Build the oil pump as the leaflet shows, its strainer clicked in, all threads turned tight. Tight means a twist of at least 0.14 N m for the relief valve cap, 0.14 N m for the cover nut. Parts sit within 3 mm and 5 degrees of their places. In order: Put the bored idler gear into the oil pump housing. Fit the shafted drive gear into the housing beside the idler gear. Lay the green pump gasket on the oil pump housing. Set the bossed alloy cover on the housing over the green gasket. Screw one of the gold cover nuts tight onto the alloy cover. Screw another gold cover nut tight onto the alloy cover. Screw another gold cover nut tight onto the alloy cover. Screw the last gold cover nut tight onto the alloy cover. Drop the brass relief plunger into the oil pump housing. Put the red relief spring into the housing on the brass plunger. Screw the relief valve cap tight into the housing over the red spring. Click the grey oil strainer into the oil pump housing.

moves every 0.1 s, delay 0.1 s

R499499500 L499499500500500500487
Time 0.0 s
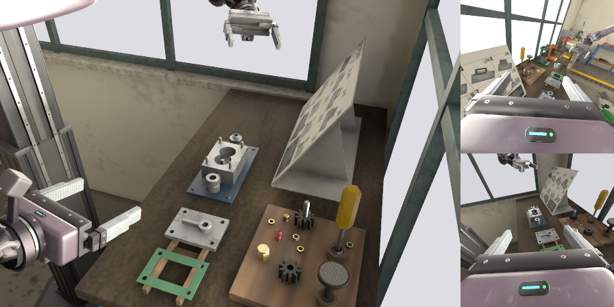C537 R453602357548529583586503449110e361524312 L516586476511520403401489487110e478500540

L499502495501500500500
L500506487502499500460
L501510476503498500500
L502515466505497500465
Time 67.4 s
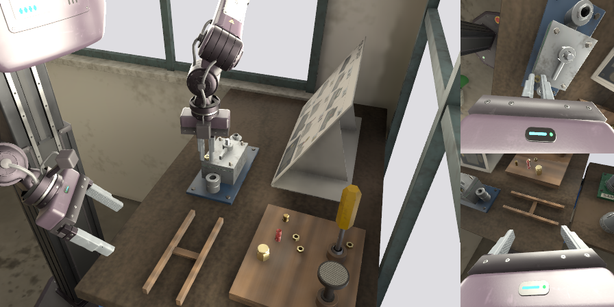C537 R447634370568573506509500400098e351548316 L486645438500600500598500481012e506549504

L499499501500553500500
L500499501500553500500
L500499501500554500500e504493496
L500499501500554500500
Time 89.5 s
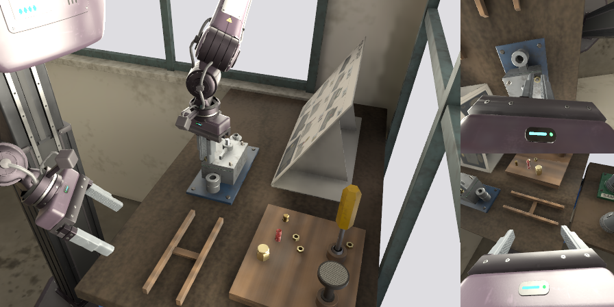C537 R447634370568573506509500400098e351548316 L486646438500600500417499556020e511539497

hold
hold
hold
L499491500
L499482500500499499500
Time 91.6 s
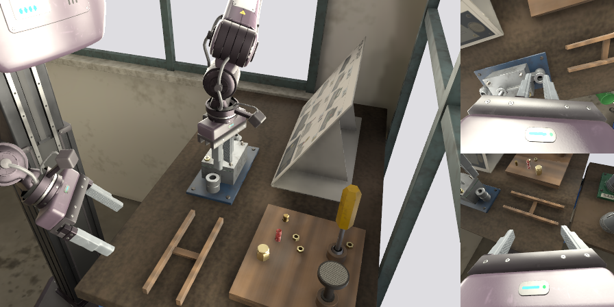C537 R447634370568573506509500400098e351548316 L497638423500600501441500419024e513540488

L510502486500469500500
L511501486500469499500
L511501486500469499500
L511502486500468500500
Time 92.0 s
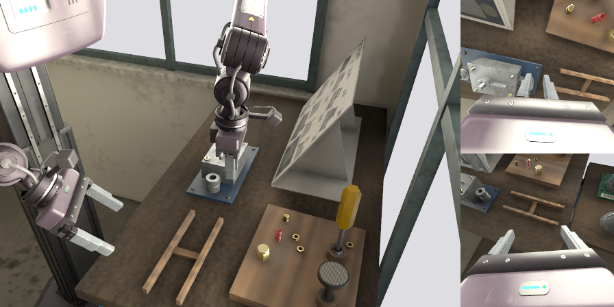C537 R447634370568573506509500400098e351548316 L502639416500600501486501401024e513543483

L511502486500468500500
L512502485500469499500
L512502485500469499500
L512501485499469500500
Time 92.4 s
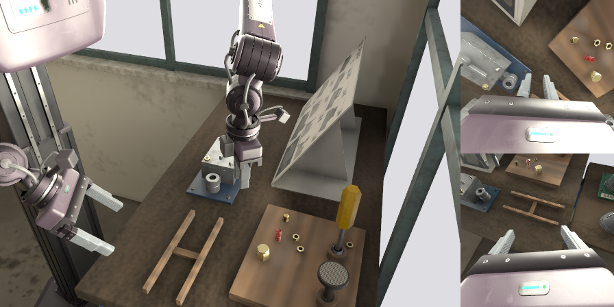C537 R447634370568573506509500400098e351548316 L507640409500600501534501406024e513546477

L512501484499468500500e499501484
L513502484500468500500e500495479
L514501484500469499500e499497479
L514501483500469499500
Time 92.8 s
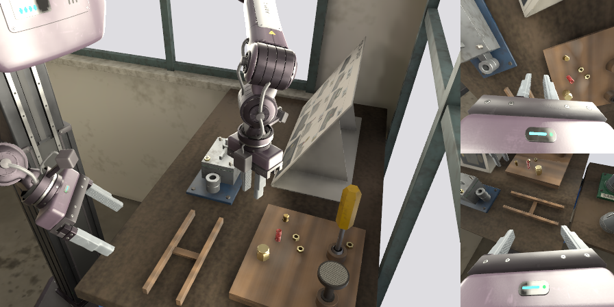C537 R447634370568573506509500400098e351548316 L513641402499600500575501434024e512546470

L514502483500469500500
L515502482500468500500
L516501481500468499500
L516501481500469499500
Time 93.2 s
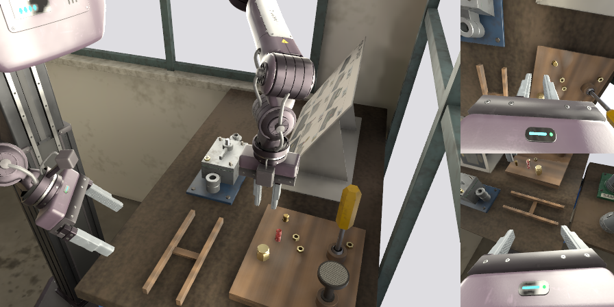C537 R447634370568573506509500400098e351548316 L520642394499600501597501477024e511549462

L517502481500469500500
L517502480499469500500
L517501480499469499500
L517501481500470499500
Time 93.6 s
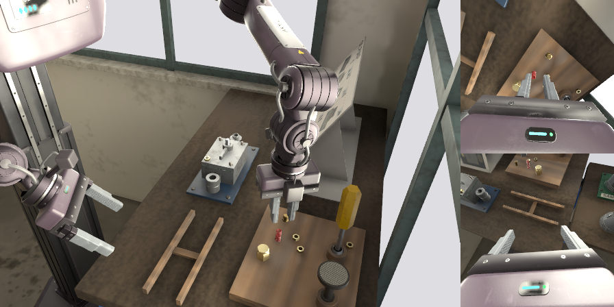C537 R447634370568573506509500400098e351548316 L528644384499600500597501525024e506551450

L515503484500474499500
L511505487500479500500
L508506492500485500500
L504507498500492499500
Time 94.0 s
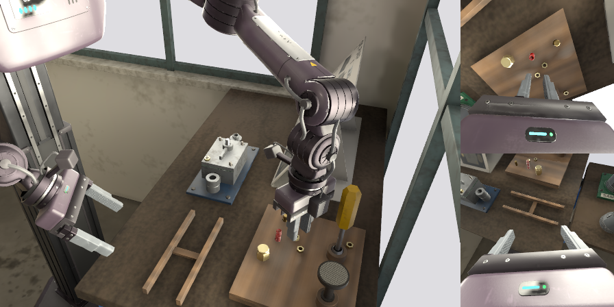C537 R447634370568573506509500400098e351548316 L535646376499600501579500561024e498551434

L501509502
Re501500501 L500507504e487503490
L500502504e496498498
Le502499505
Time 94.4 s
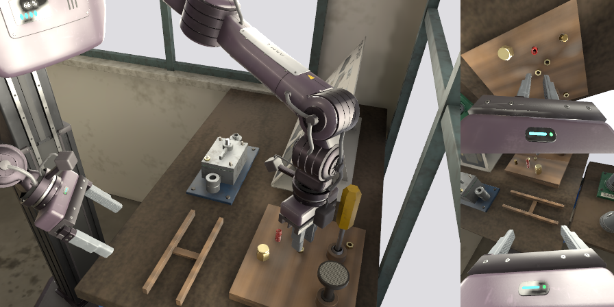C537 R447634370568573506509500400098e351548316 L537649374500600500575500567024e490551424

Le503502505
Le501501502
L498498503499499500500e500501501
Le499500499
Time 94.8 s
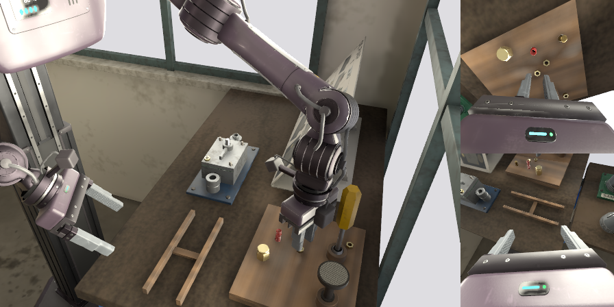C537 R447634370568573506509500400098e351548316 L536650375500600501575500567024e490551426

Le498499499
Le499500500
Le500500501
Le500501501
